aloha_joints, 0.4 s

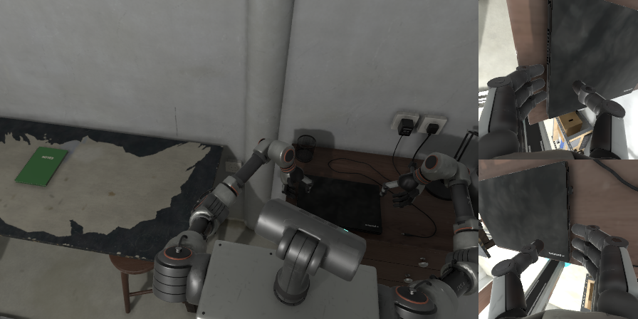R joints 51 45 -35 65 -102 96 -82, 625 -369 102, 2 39 -92, -2 -92 -39, 42, tips 0 -31 145, 23 28 146, 0 29 146, -23 29 147. L joints 51 4 -38 62 -129 90 -56, 626 -32 51, 0 -39 -92, -1 -92 39, 42, tips 0 32 145, 23 -29 146, 0 -28 146, -23 -24 145. Torso joints 696. Base. Camera -229 53 1225, 63 12 -76, 19 -98 0
[0.889, 0.071, -0.671, 1.085, -2.244, 1.570, -0.983, 0.33, 0.000, 0.032, 0.145, 0.023, -0.029, 0.146, 0.000, -0.028, 0.146, -0.023, -0.024, 0.145, 0.884, 0.794, -0.610, 1.133, -1.773, 1.670, -1.440, 0.34, 0.000, -0.031, 0.145, 0.023, 0.028, 0.146, 0.000, 0.029, 0.146, -0.023, 0.029, 0.147, 0.696, 0.000, 0.000, 0.000]

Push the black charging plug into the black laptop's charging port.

[0.892, 0.071, -0.671, 1.087, -2.242, 1.575, -0.980, 0.35, 0.000, 0.032, 0.145, 0.023, -0.029, 0.146, 0.000, -0.029, 0.146, -0.023, -0.030, 0.147, 0.893, 0.798, -0.610, 1.134, -1.769, 1.682, -1.438, 0.36, 0.000, -0.032, 0.145, 0.023, 0.032, 0.147, 0.000, 0.031, 0.146, -0.023, 0.032, 0.147, 0.696, 0.000, 0.000, 0.000]
